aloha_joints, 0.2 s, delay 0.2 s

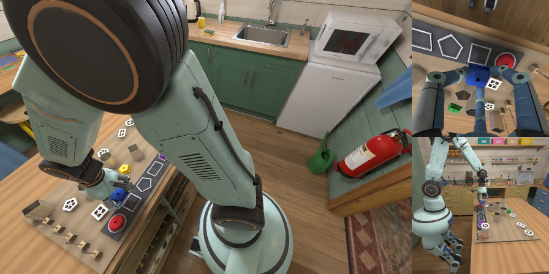R joints -15 11 125 -3 36 -58, 358 96 108, 1 0 -100, 25 97 0, 41, tips 0 -28 146, 25 14 147, -25 14 146. Torso joints 285. Base. Camera 1 140 669, 24 -57 -78, -92 -39 0
[-0.257, 0.200, 2.178, -0.054, 0.635, -1.015, 0.29, 0.000, -0.028, 0.146, 0.025, 0.014, 0.147, -0.025, 0.014, 0.146, 0.285, 0.000, 0.000, 0.000]

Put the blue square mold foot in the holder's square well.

[-0.251, 0.284, 2.266, -0.073, 0.466, -0.979, 0.19, 0.000, -0.019, 0.143, 0.010, 0.006, 0.141, -0.013, 0.008, 0.142, 0.285, 0.000, 0.000, 0.000]
